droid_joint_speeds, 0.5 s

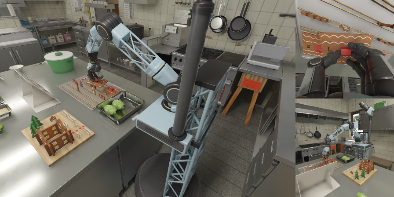R joints -17 50 -30 82 24 46 -31, 877 -47 143, 14 -10 -99, 97 24 11, 27, tips 0 -23 176, 30 17 177, 0 28 179, -30 16 176. Torso joints 568. Base. Camera -221 694 794, 47 -68 -57, -81 -59 3

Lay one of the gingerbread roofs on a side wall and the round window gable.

[-0.47, -0.35, -0.06, 0.62, -0.25, -0.50, -0.05, 0.92, 0.000, -0.003, 0.001, 0.000, 0.000, 0.000, 0.000, 0.000, 0.000, 0.000, 0.002, 0.002, 0.000, 0.000, 0.000, 0.000]
